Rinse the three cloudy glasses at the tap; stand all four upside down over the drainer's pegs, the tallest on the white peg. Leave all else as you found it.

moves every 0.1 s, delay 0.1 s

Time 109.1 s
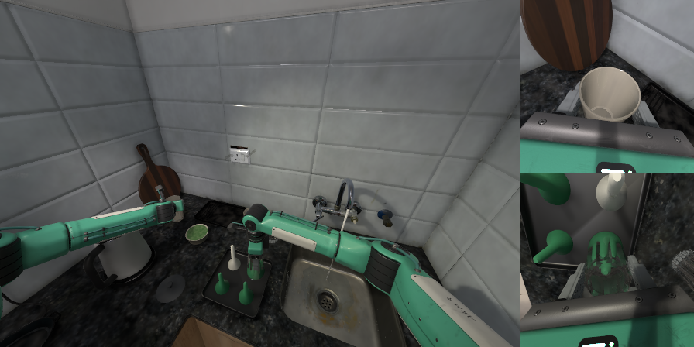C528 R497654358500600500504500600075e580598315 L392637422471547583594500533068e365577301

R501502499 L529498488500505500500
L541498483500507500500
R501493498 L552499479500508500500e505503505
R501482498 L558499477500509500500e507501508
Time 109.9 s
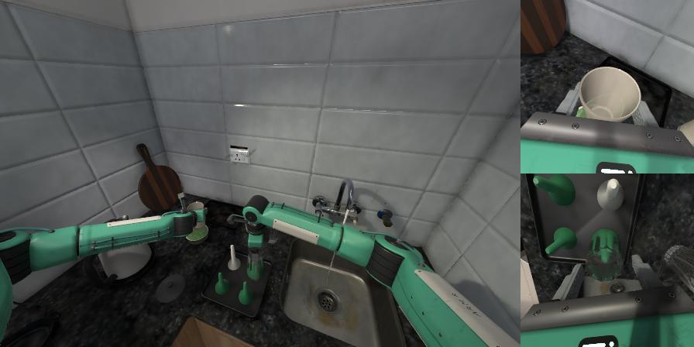C528 R497645358499600500504500600076e581594317 L425636410487547587599500515068e368579304

R506461504499517517500 L560497476501510500500e517507515
R507463506499521521500 L560497477501510500500e520506517
R507464506499522523500 L560497477500510500500e522506518
R507463507499523524500 L560496477500510500500e525506519
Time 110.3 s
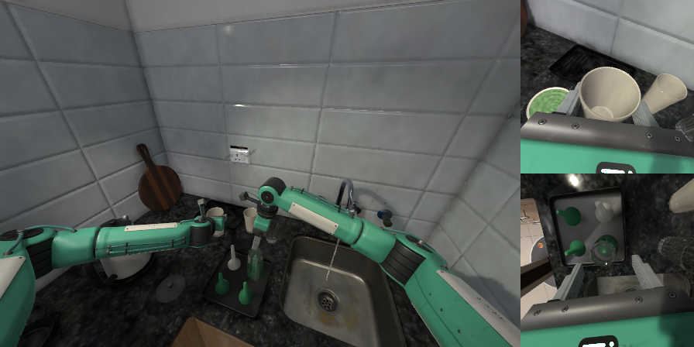C528 R498625361475597502528506596076e591593315 L454636399502547588600500498068e374581310

R507463507499523524500 L559496477500510500500e527507519
R507463508499522524500 L559496477500510500500e530507519
R510464508498521525500 L560496476500510500500e533505520
R513465508498521525500 L560496477500510500500e534506519
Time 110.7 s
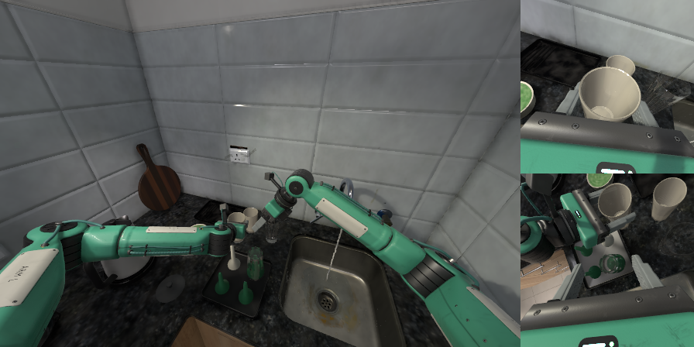C528 R500611364449585512551520584076e602599308 L476635391513547587599500485068e385584318

R517466508498519526500 L560500478500510500500e537509518
R519467508498517527500 L558502480500509500500e540511516
R523470509498516528500 L557507482500509500500e543510515
R527471509498515529500 L557512484500509500500e543513512
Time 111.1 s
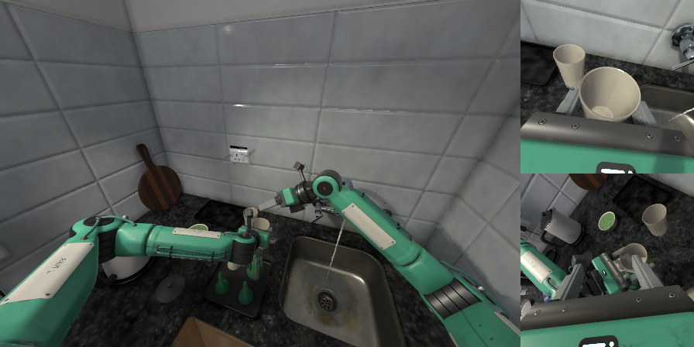C528 R507595369424558530561548563076e611608299 L505635381527547584595500470068e400587326

R531473508498513530500 L555518486500508500500e544516509
R533474509498512530500 L555521488500508500500e546516507
R534474509499512530500 L554525489500508500500e545517504
R535474509499512531500 L553528490500508500500e545519500
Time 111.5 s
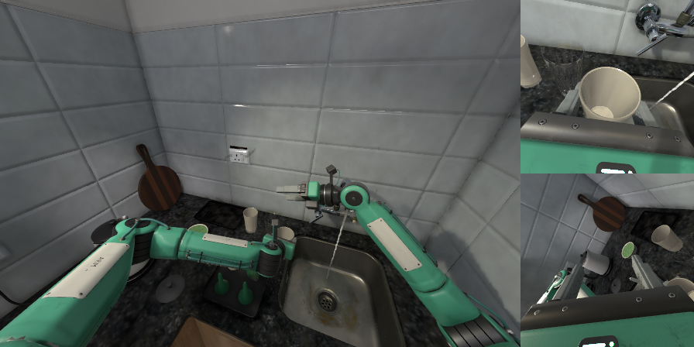C528 R520583373414523545545575549076e616620287 L529643376537547580591500458068e419594330

R534475508499511530500 L552528491500508500500e545519497
R532476508499511528500 L552528491500508500500e546518495
R527480507499509523500 L552529492500508500500e548517493
R521485505499507518500 L551529494500508500500e548516490
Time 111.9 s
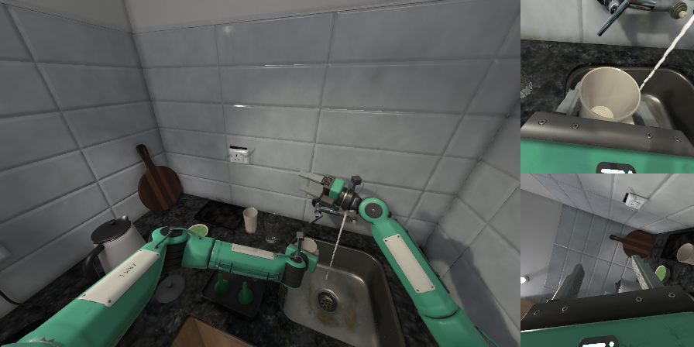C528 R535572378420488559516590541076e613632276 L553656373546547575585500448068e439602329

R514490503499505512500 L549526499500507500500e547514488
R506494501500503506500 L545522505500505499500e547511486
R501497499 L539518513500504500500e546507486
R499498499500500501500 L532513520e543503485
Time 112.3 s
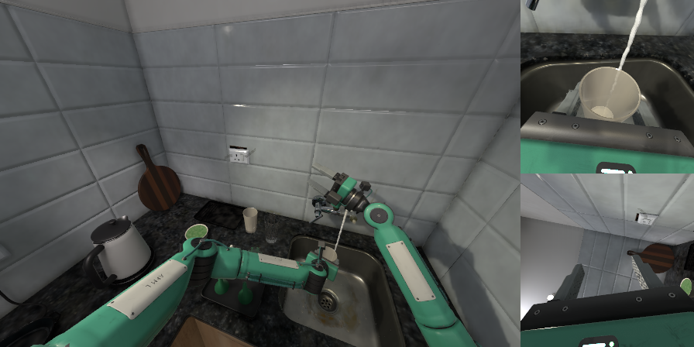C528 R542568380429474565502592539076e610636274 L575668373553547570580500440068e459608324

L522508519500501500500e534501488
L512503514
R497499498 L503500508
hold
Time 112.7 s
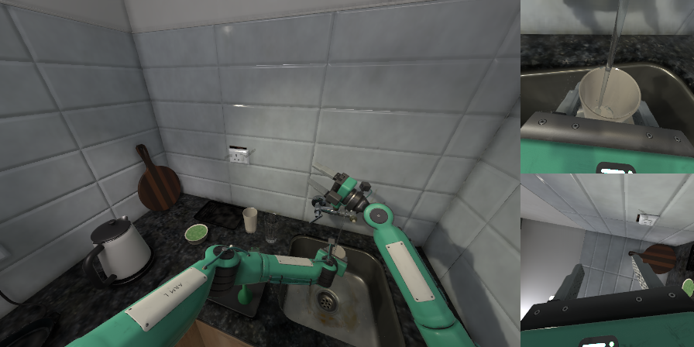C528 R543568380429473565501592538076e609636273 L586673380555547569578500438068e473609320

hold
hold
L498498500
hold
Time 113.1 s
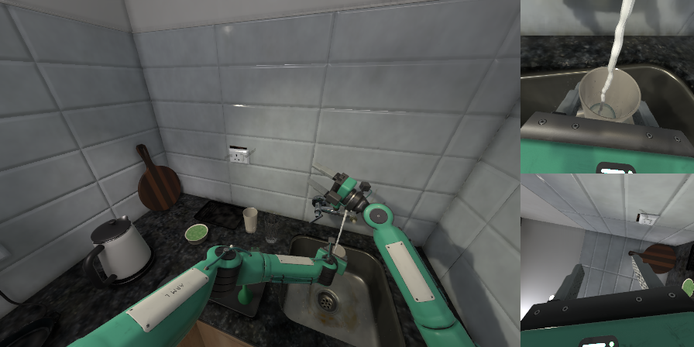C528 R542568380429473565501592539076e610637273 L586673381555547569578500438068e474609319

R498498499
R496498499 L497497500
hold
L497498499
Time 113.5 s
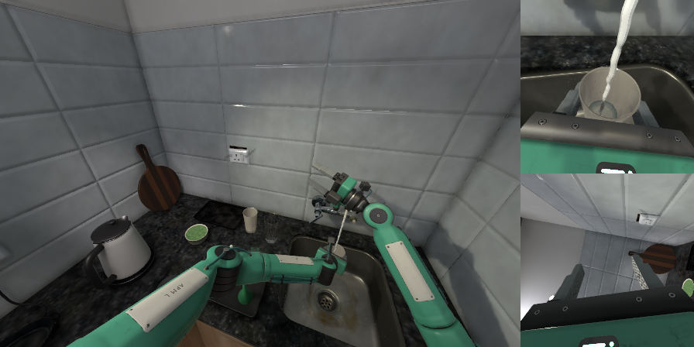C528 R542568380429473565501592539076e609636274 L586673381555547569578500438068e474609319

hold
hold
hold
L499498499
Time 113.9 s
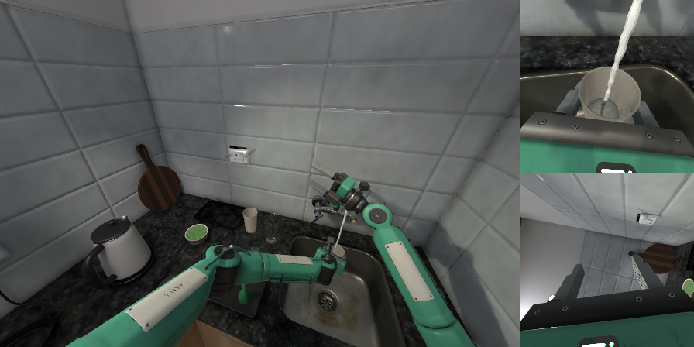C528 R542568380429473565501592539076e609636274 L585673382555547569578500438068e473609320

hold
hold
hold
hold
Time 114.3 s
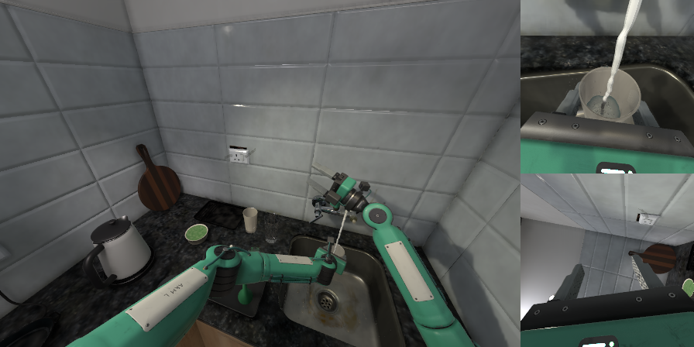C528 R542568380429473565501592539076e609636274 L585673382555547569578500438068e473609320

hold
hold
hold
hold
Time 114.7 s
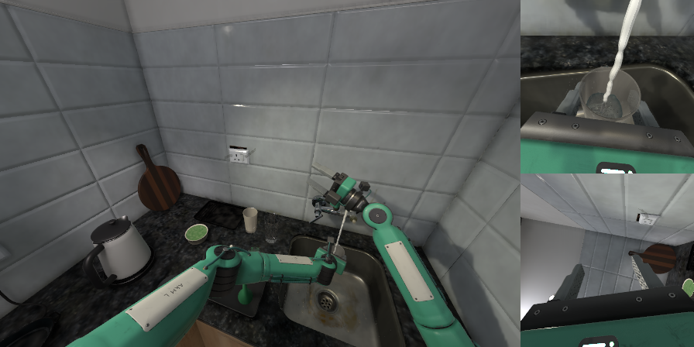C528 R542568380429473565501592539076e609636274 L585673382555547569578500438068e473609320

hold
hold
hold
hold
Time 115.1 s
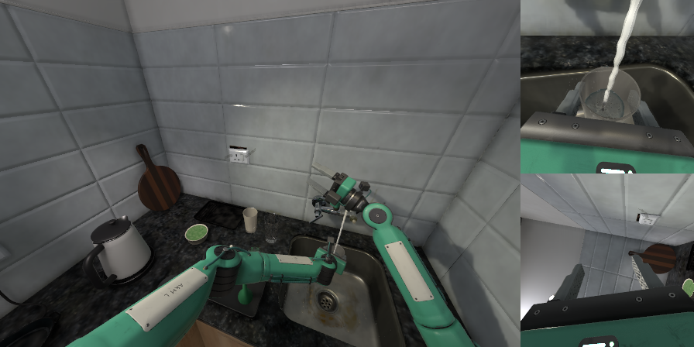C528 R542568380429473565501592539076e609636274 L585673382555547569578500438068e473609320

hold
hold
hold
hold
